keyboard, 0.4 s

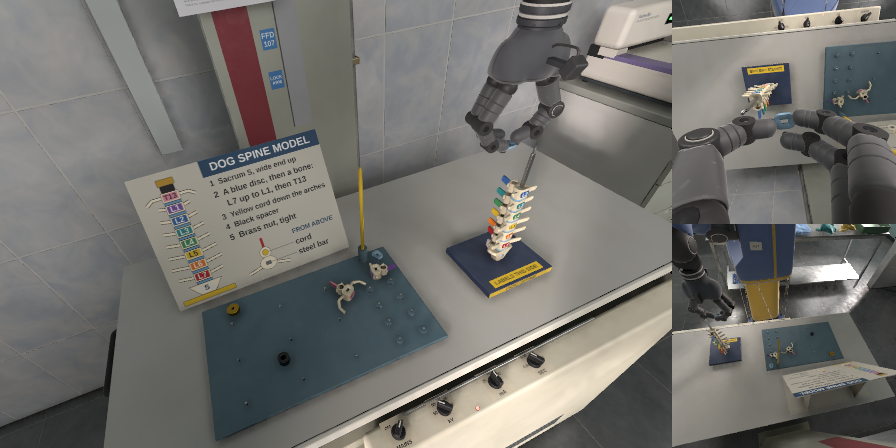R 263 301 510, -1 100 -1, -97 -1 -23, 11, tips 0 -20 159, 15 19 161, -15 6 158. Base. Camera 616, -6 67 74, 100 9 0

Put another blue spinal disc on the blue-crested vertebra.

> d47 r1 w9 e1 x11
